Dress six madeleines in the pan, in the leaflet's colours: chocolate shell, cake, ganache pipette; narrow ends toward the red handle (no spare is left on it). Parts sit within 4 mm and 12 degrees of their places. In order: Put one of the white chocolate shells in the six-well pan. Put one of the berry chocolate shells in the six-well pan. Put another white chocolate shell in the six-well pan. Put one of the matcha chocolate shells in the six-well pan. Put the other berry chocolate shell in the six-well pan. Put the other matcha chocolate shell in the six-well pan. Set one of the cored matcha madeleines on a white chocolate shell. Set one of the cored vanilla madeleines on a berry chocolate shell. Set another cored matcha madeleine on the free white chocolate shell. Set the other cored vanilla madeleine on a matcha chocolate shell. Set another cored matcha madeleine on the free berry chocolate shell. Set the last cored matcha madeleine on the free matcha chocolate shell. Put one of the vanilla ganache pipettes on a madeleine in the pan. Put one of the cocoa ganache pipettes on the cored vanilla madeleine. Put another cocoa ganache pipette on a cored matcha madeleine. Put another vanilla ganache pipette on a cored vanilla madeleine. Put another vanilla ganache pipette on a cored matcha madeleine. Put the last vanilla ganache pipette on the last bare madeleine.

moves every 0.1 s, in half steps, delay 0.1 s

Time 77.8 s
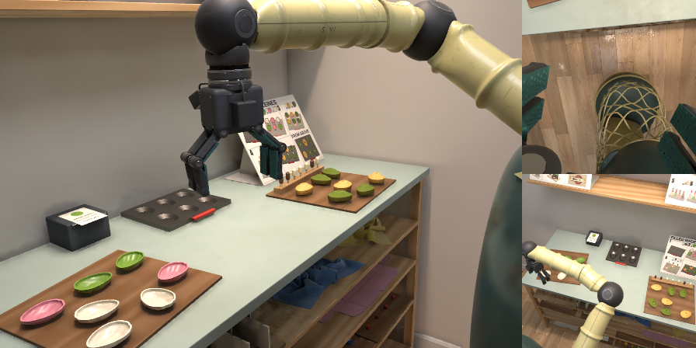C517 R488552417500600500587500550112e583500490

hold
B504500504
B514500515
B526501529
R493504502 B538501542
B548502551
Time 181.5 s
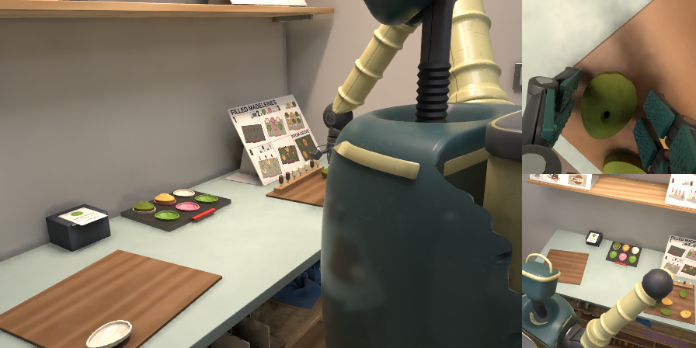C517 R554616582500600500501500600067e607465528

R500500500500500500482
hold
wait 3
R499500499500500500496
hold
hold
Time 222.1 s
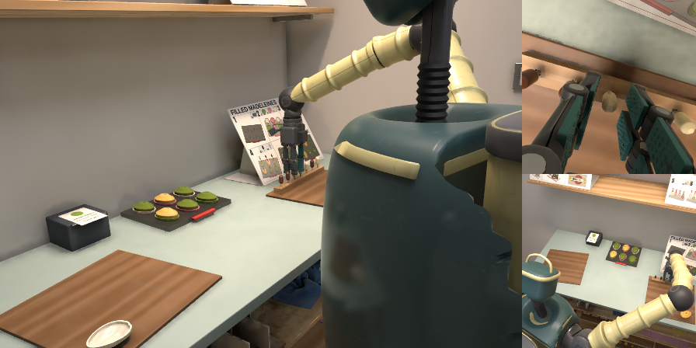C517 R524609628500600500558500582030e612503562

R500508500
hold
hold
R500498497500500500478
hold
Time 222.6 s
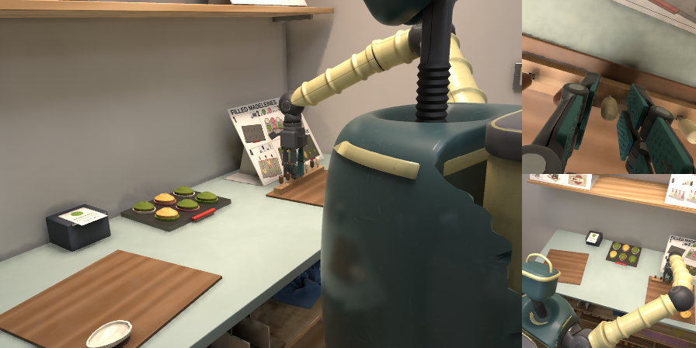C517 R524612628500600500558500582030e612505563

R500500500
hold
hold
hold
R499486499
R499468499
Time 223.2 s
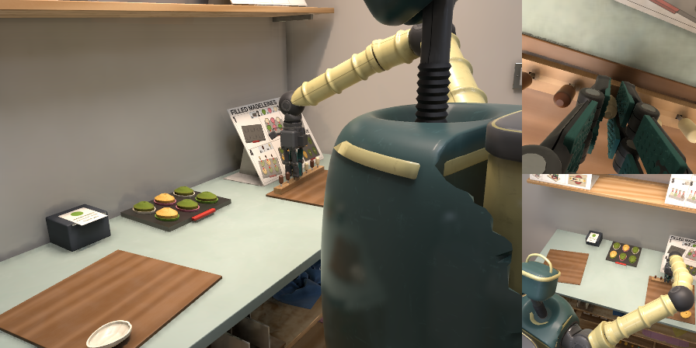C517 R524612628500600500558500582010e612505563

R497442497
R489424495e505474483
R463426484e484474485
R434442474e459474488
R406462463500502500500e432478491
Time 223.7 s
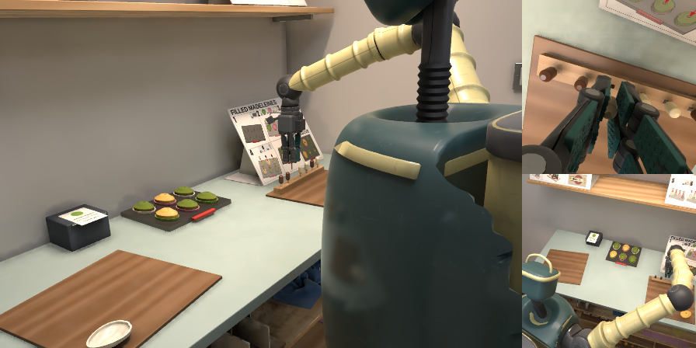C517 R522598627500600500558500582010e611499560

R391480458e418486494
R386492455e409492494
R384498454500502500500e406496494
R381500454e405502493
R381500454e405504490
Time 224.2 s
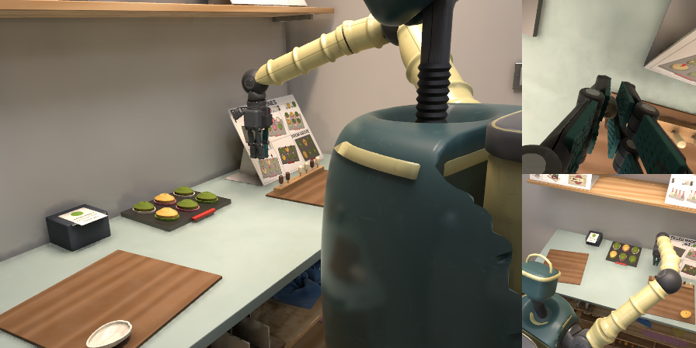C517 R492591615500600500559500581010e589495557

R386500455e408506487
R384500454e406510483
R384500454501502501500e405516481
R384500454e406520480
R386500455499502501500
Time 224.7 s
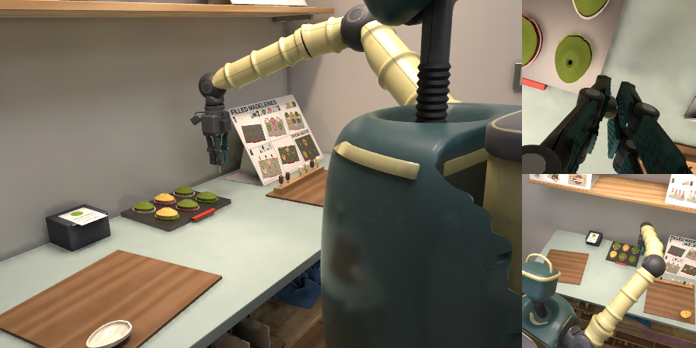C517 R459591603501600500560500580010e562498553

R386500455
R384500454501502501500
R384500454e401538467
R384500454e403548466
R390502459501502501500e407550462
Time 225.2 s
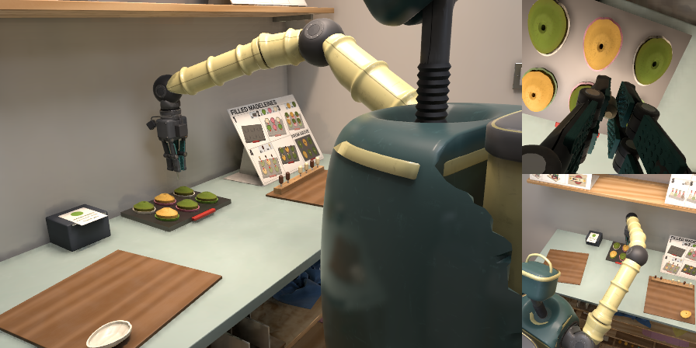C517 R431591592501600500561500579010e535506544

R404504462
R424504470
R450504480
R471504489
R487502496
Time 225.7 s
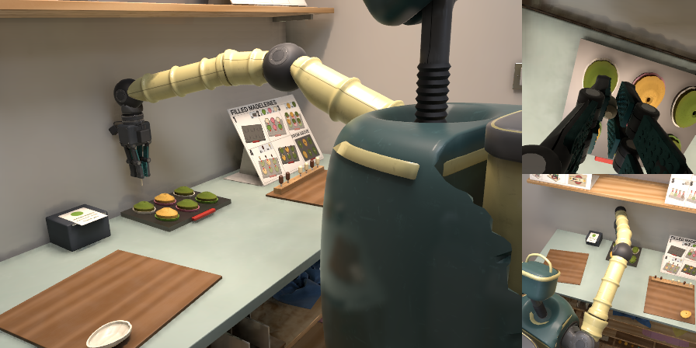C517 R405592581500600500562500579010e514518535

hold
hold
hold
hold
hold
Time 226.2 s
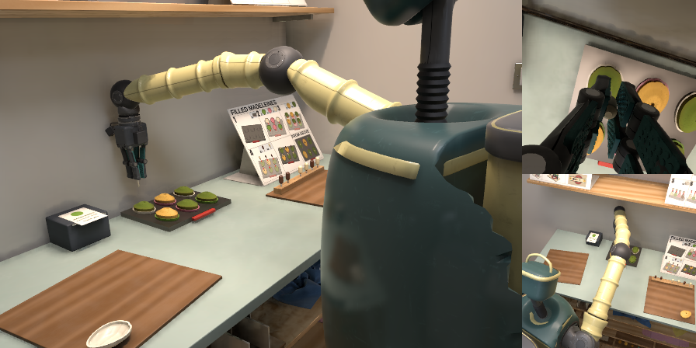C517 R402592580500600500562500579010e512520534

R501498501
hold
hold
hold
R508512491
R515526484
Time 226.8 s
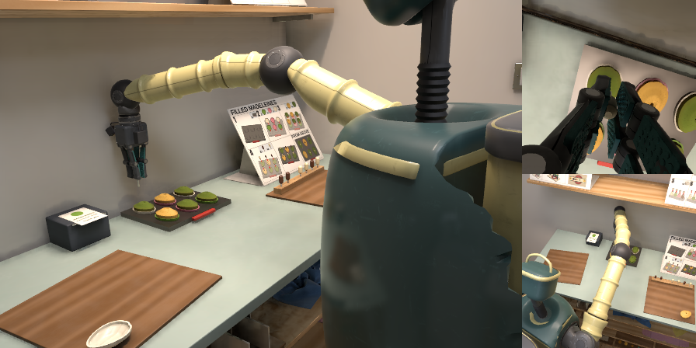C517 R403592581500600500562500579010e512519534

R516534483
R511538486
R504536490
R501528496
R501520499
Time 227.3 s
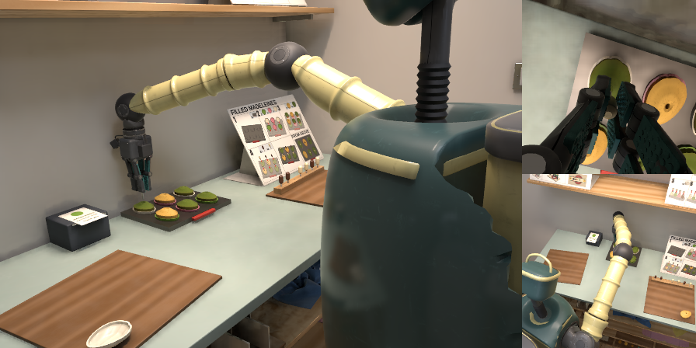C517 R406602577500600501562500579010e515517536

R501518499
R500518500
R500520500
R500516500e502512510
R500510500e502512510
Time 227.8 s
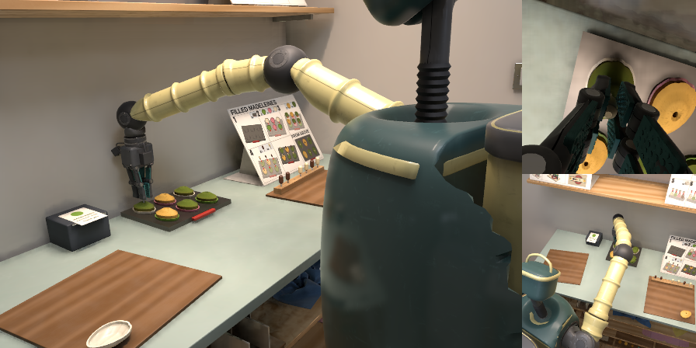C517 R406607577500600501562500579010e515519537

R500506500e500506503
R500504500499502501520e500500500
hold
R500500500500500500500
hold
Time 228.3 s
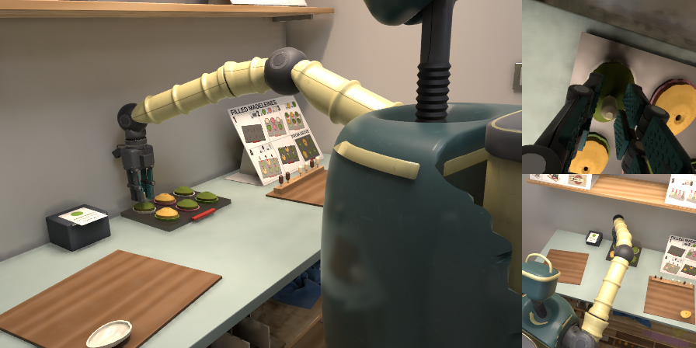C517 R406609577500600500562500578031e515521538

hold
hold
R501486499
R501472499
R504454501
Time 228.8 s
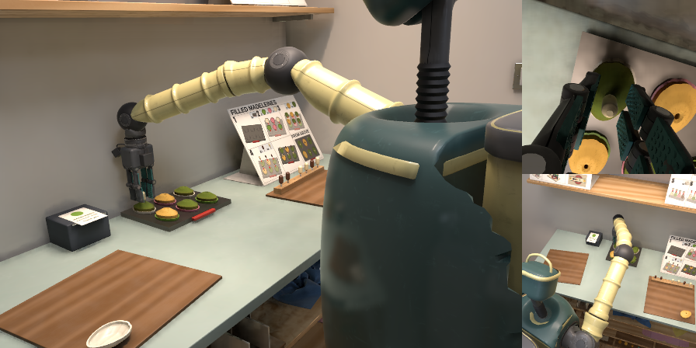C517 R406607577500600500562500578030e515520537

R513446504
R540452513
R570466522e566452526
R596478530499498499500e586450537
R608490534e594450537
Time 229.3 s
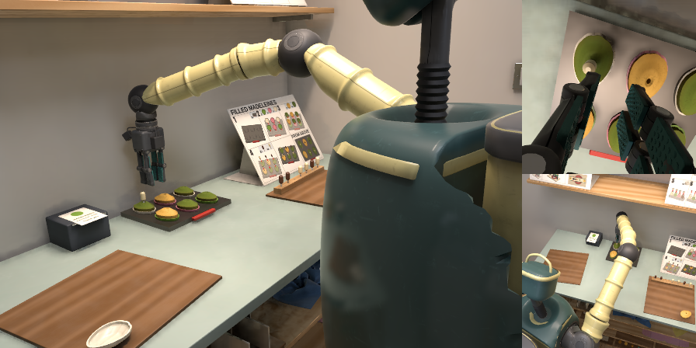C517 R414596580500600500562500578030e524510539

R613496535500498500500e597454534
R614498536e598460530
R614498536e597466528
R614498536499498499500e596472527
R613500535e594476523
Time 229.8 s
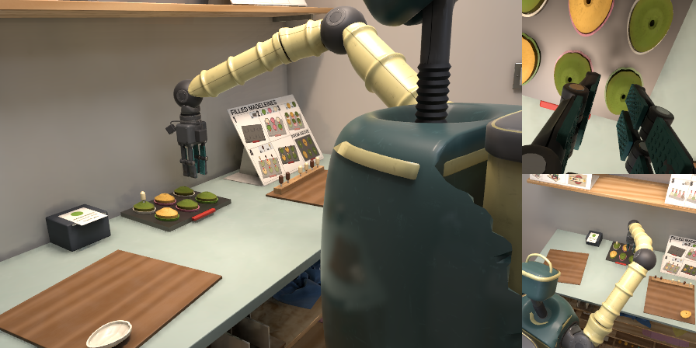C517 R445595590499600500561500579030e551498548

R614500536500498497500e595480519
R614498536e595484516
R613498535e595488513
R611498534499498499500e594490512
R613498535e595494510
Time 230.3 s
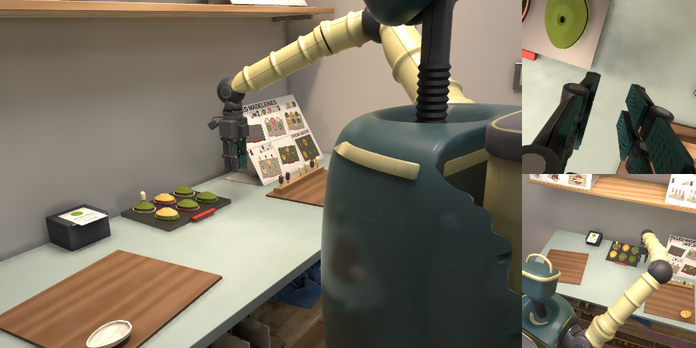C517 R476595600499600500560500580030e578493554

R611504536e592498507
R606508534500498497500e585504506
R590514527
R568518521
R543516513
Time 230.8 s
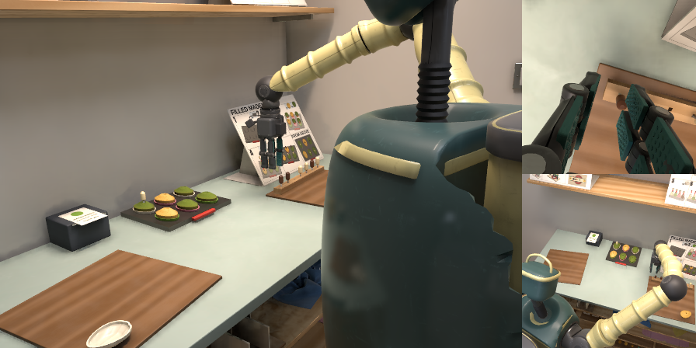C517 R507598609500600500558500581030e602493556

R523510508500500500500
R510506504
hold
hold
hold
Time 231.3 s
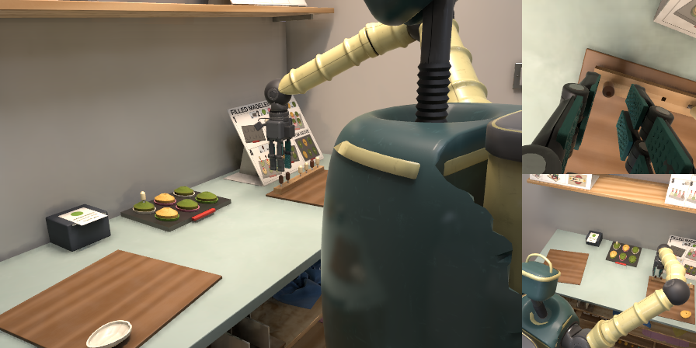C517 R512600611500600500558501581030e607494557

hold
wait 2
R498498496
hold
R499500499
hold
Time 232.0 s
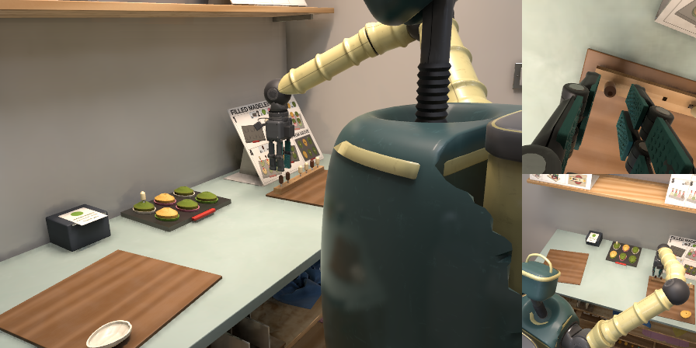C517 R512600611500600500558500581030e607493556

hold
R500508500
R500522500
R500536500
R500542500e493518513
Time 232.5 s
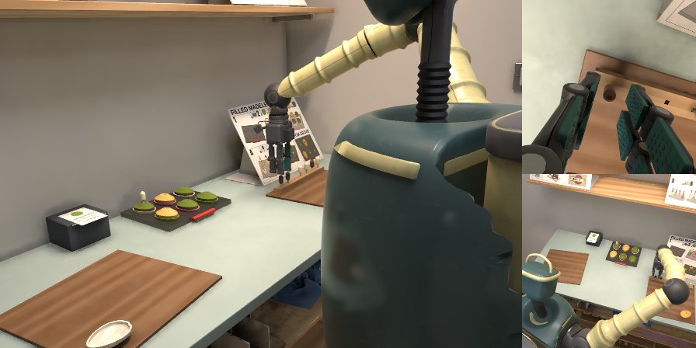C517 R511603611500600500558500581030e606494557

R499538499e496518513
R499528499
R499514499
R500506497
R501502499
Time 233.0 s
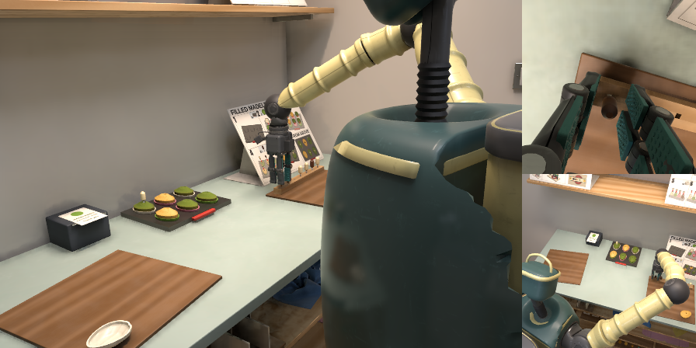C517 R511611611500600500558500581030e605498560

R500502500
R500500500500500500478
hold
R500500500
hold
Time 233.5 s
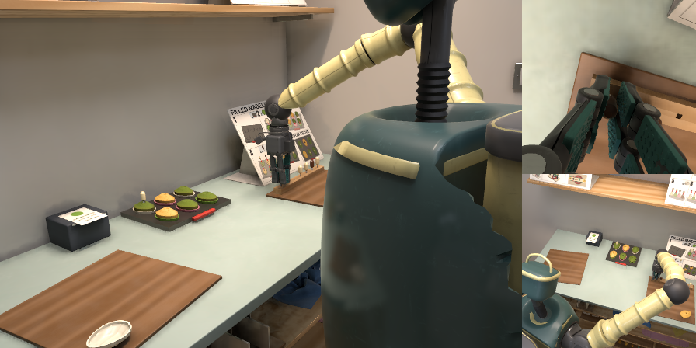C517 R512611611500600500558500581010e605498560

hold
R499500499
hold
hold
R500488500
R499470499
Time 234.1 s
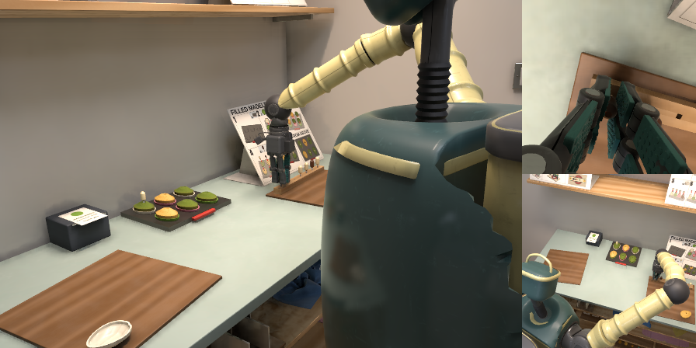C517 R511611611500600500558500581010e605498560

R497444497
R491428497e508478483
R467430494e485480486
R437442490e457482490
R408460487e426490494
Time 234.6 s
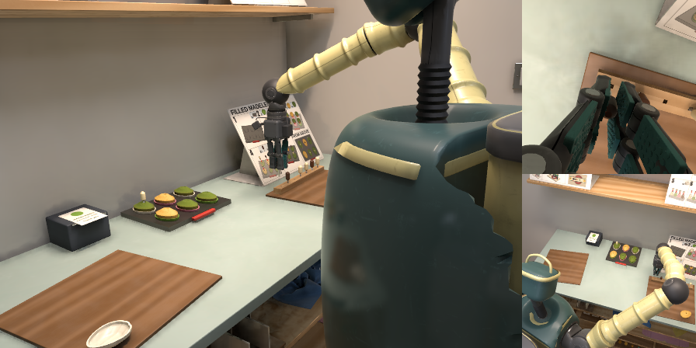C517 R509597610499600500558500581010e605493556

R389478483e407500497
R382490482500502500500e397508499
R382498482e398512497
R381502481501502501500e395518494
R381502481e396522490
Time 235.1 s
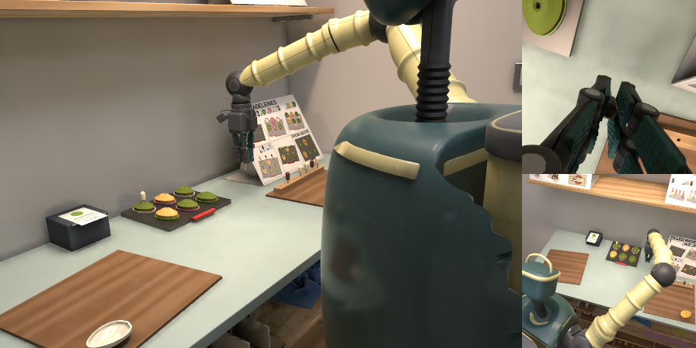C517 R483591607500600499559500581010e580493555

R379500482501502501500e395528489
R381500484e398532486
R382500482501502501500e398538483
R381500481
R382502482500502500500
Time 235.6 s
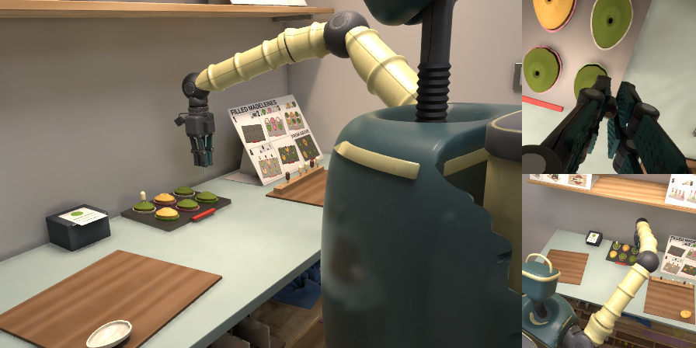C517 R447591601500600500560500580010e551502551

R391502485501502501500
R406504486501502501500
R425504489501502501500
R449504493
R470504497
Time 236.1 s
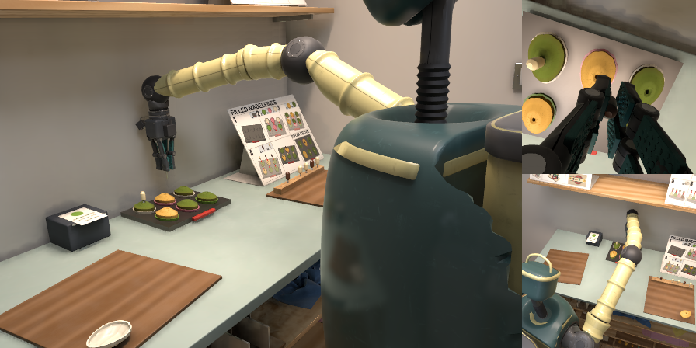C517 R419592597501600499562500579010e524516543

hold
R497498500
hold
hold
R508512491e516494509
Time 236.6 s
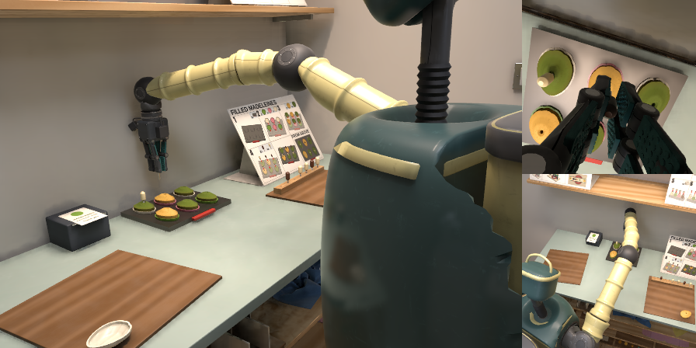C517 R415592596500600500562500579010e520519541

R515524484
R518534484
R514536485
R507534490
R503526497
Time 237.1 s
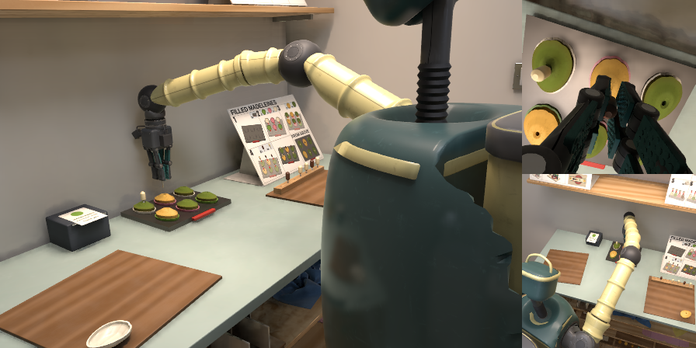C517 R418599593500600500562500579010e525517544

R500522500
R500520500
R501520499
R501518499
R500514500
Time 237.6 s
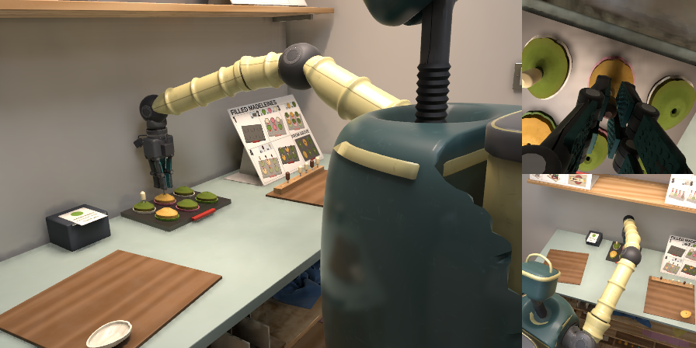C517 R418605593500600500562500579010e524519544

R499510499
R499508499
R500504500500500500520
hold
hold
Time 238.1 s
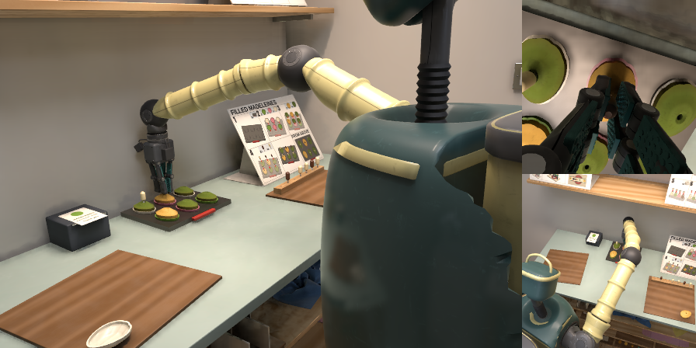C517 R418608593500600500562500579011e524520545

hold
hold
hold
hold
R500498497
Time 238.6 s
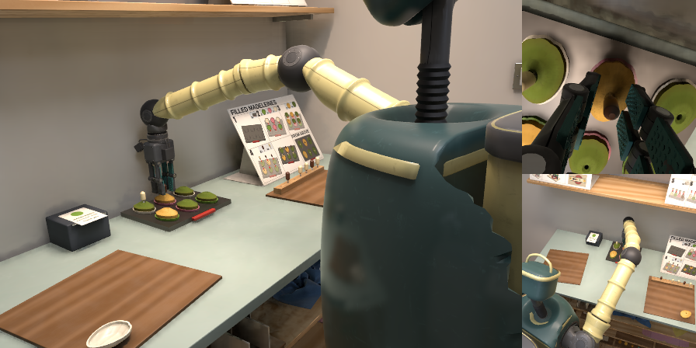C517 R418608593500600500562500579030e524520545

R500486497
R500472500
R506454503
R516444504e523472502
R547450511e550460514
